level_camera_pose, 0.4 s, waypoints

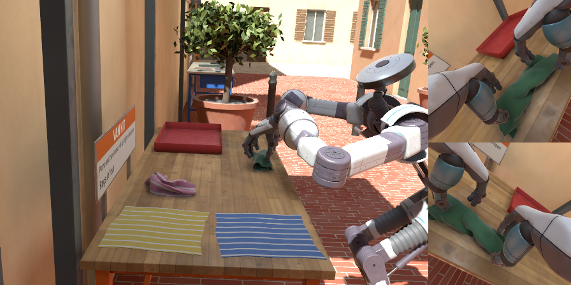R 277 551 2048, -1 100 1, -100 -1 0, 60, tips 21 18 153, 30 98 155, 6 98 155. L 231 551 1892, -1 100 -1, 88 0 -47, 60, tips 22 -18 153, 30 -98 155, 5 -98 155. Base. Camera 1459, 1 26 97, 100 -4 0
R569638762499600501400499500060t500500500i500500500m500500500 L558638723499600499588500453060t500500500i500500500m500500500 B500500500

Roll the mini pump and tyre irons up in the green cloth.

R569646761 L557644724499600500588500453061
